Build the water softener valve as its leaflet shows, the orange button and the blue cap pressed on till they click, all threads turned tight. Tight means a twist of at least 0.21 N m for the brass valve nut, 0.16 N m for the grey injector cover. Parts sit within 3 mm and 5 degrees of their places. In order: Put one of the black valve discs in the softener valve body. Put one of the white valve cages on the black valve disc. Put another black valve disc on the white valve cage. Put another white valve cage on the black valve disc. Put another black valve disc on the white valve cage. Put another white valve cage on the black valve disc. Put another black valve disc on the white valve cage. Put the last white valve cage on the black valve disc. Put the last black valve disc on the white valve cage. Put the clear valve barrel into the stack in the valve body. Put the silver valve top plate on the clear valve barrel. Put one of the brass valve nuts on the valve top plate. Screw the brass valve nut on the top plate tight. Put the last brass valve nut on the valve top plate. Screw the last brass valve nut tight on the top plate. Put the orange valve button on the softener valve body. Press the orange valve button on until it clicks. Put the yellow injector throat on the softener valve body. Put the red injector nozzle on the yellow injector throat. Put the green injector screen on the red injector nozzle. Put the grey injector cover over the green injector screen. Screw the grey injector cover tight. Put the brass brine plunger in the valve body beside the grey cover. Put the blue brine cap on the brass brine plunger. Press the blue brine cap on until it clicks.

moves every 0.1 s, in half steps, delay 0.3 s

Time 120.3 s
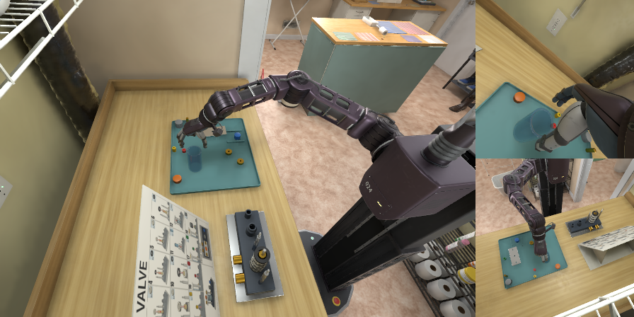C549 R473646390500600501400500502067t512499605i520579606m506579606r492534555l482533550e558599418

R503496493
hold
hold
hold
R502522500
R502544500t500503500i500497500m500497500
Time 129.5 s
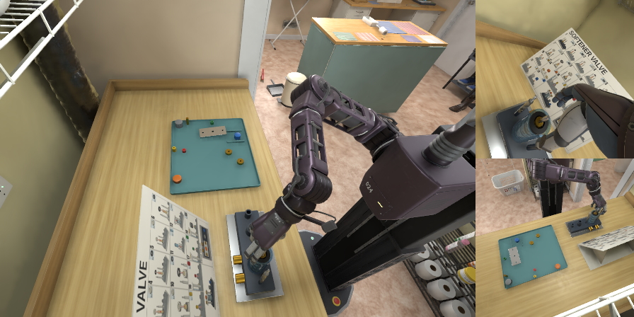C549 R527631299500600500418500442066t513500604i520578605m505579605r491534555l482533549e557579379

R460482606502524500500e509494576
R456498608502526498500e509502576
R456506607504526497500
R457514602504526499500
R455518605504530501500
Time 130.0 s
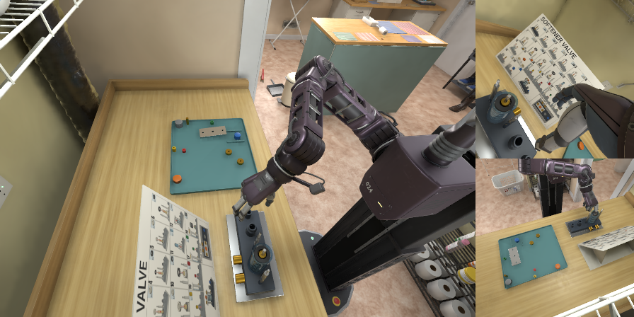C549 R518624323501600501409501459067t513499604i520579605m505579605r491534555l482533550e560575397

R457524602502532500500e510514553
R456528600502532500500
R456530600504534499500
R458534600504538499500
R460534598504540501500e506518531
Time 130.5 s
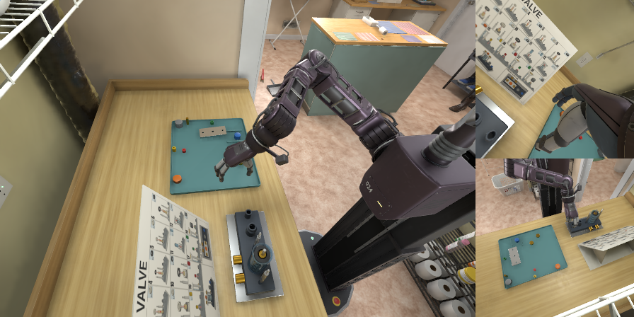C549 R506629350502600502401503484067t513499604i520579605m505579605r491534555l482533550e563579412

R461536593502540502500e503516524
R462534589502540502500
R466534586504540499500
R469536583504540499500
R471536579502540500500
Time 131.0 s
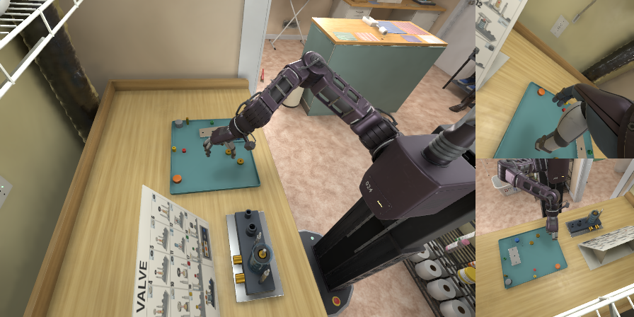C549 R496638376504600503402503519067t513499604i520579605m505579605r491534555l482533550e563585420

R474534574502538502500e494518501
R476534576504540501500
R478532574504540501500
R481532569502540500500
R483532571502540502500
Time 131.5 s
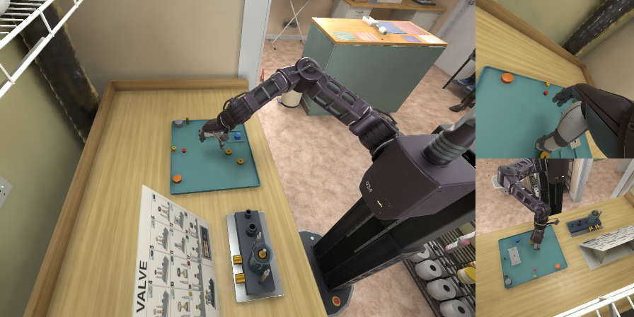C549 R488648398506600504415503553067t513499604i520579605m505579605r491534555l482533550e562591421

R487532570502538502500
R492532571502540502500
R493530569502540500500e484526483
R497528570504540499500
R503526569504540501500
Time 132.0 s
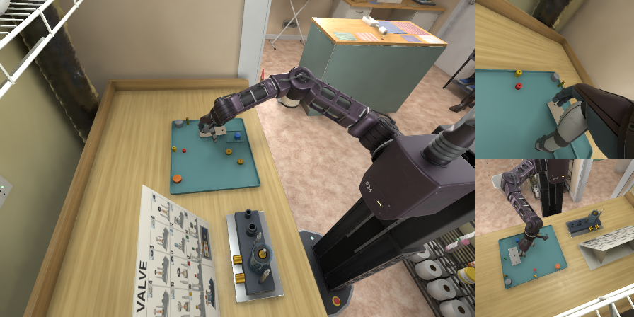C549 R483657417507600503439502580067t513499604i520579605m505579605r491534555l482533550e558598419

R512524569502540502500
R517520566502536502500
R518512551502530500500
R517506535502522500500
R511502516
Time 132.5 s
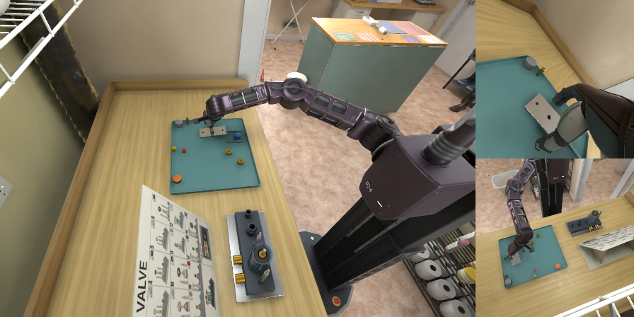C549 R484664435508600501471501596067t513499604i520579605m505579605r491534555l482533550e556606417

hold
hold
hold
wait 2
R501496496
hold
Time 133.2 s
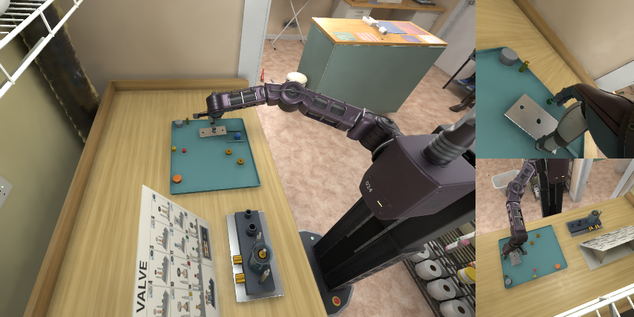C549 R486665440508600501480500598067t513499604i520579605m505579605r491534555l482533550e555608417

hold
hold
R504522499
R504544499t500501500i500499500
R502550500t500507501i500497501m500497500
R502538498t500501500i500499500m500499500
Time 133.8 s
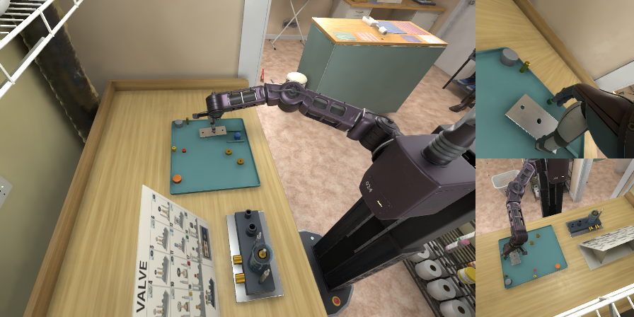C549 R486666440508600501480500598067t513499604i520579605m505579605r491534555l482533550e555609417

R504520497m500499500
Rt500498500
Rt500499500
Rt500506500i500494500m500494500
Rt500501500i500499500m500499500
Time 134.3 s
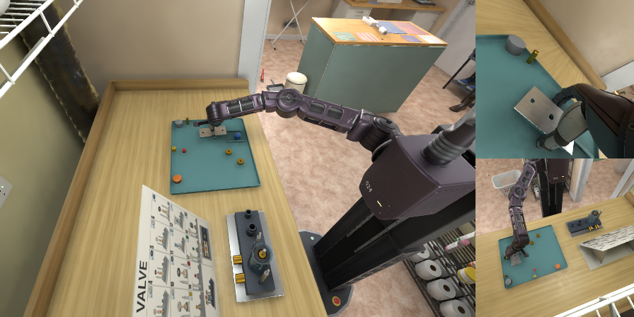C549 R486675440508600501480500598064t513501605i520578605m505578605r491534555l482533550e554614416

Rt500510500i499495500m500495499r500500499l500500499
Rt500504500i500495500m500495500r500499500l501500500
Ri500495500
Ri500499500m500499500r500500501
Rt500512499i499496500m500496499r500500499l500500499
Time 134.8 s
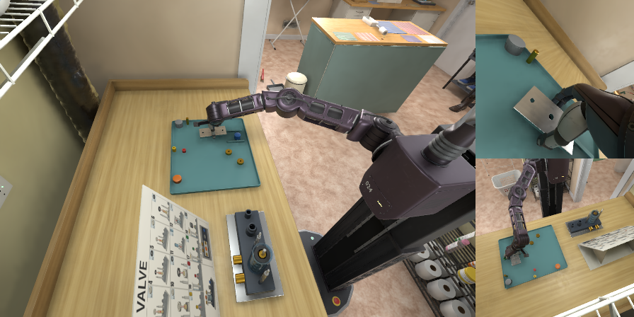C549 R486675440508600501480500598054t513507605i520573605m505573605r491534555l482533549e554614416

Rt501523497i499491500m500491498r500500497l500500498
Rt502527495i499488499m500488498
Rt502525496l501500498
Rt502526495i499485498m499485497r500500498l501501498
Rr500500498
Rr500500498l500500498
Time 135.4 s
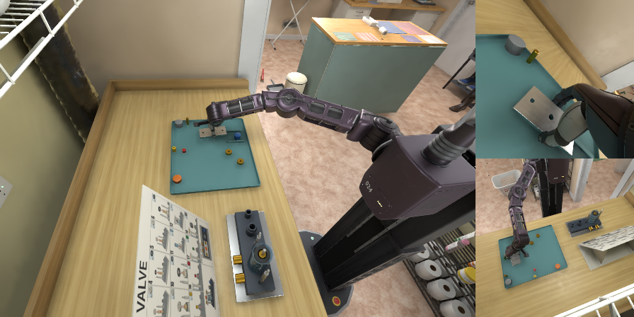C549 R486675440508600501480500598051t513509605i520572605m506572605r491533553l482533547e554614416

R503494495
R504486489500494500500t501527495i500487499m500487498r500500498l500500498
R508476478500488500500e509468517
R514472458500478500500e517452525
R519470441498468502500r500501498l500501499
R519470431498462502500
